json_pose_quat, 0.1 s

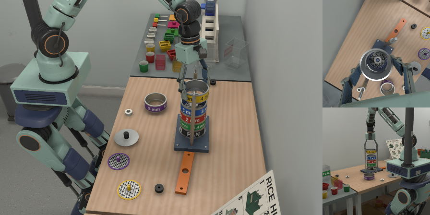R 555 -40 221, 13 -12 -98, -69 -72 -1, 95. Base. Camera 568 -1011 934, -11 76 -64, 99 12 -2
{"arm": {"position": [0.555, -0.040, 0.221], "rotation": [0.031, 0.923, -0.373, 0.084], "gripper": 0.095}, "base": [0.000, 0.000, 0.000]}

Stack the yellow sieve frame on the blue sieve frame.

{"arm": {"position": [0.551, -0.041, 0.217], "rotation": [0.033, 0.923, -0.375, 0.080], "gripper": 0.085}}
